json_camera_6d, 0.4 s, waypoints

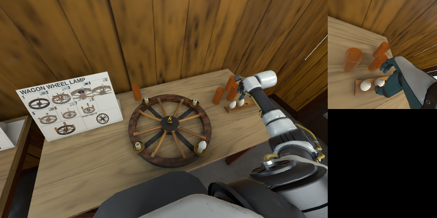R 461 -86 808, 0 63 78, 30 -74 60, 48, tips 15 16 124, 24 78 125, 6 78 126, -10 40 66, -21 40 59. Base. Camera 1503, 0 -62 -78
{"arm": {"position": [0.461, -0.086, 0.808], "rotation": [-0.955, -0.228, 0.188, 0.296, -0.742, 0.602], "gripper": 0.048, "thumb": [0.015, 0.016, 0.124], "index": [0.024, 0.078, 0.125], "middle": [0.006, 0.078, 0.126], "ring": [-0.010, 0.040, 0.066], "little": [-0.021, 0.040, 0.059]}, "base": [0.000, 0.000, 0.000]}

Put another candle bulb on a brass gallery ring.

{"arm": {"position": [0.499, -0.076, 0.820], "rotation": [-0.991, -0.104, 0.082, 0.132, -0.777, 0.616], "gripper": 0.047, "thumb": [0.015, 0.015, 0.125], "index": [0.024, 0.078, 0.125], "middle": [0.006, 0.078, 0.126], "ring": [-0.010, 0.040, 0.066], "little": [-0.021, 0.040, 0.059]}, "base": [0.000, 0.000, 0.000]}
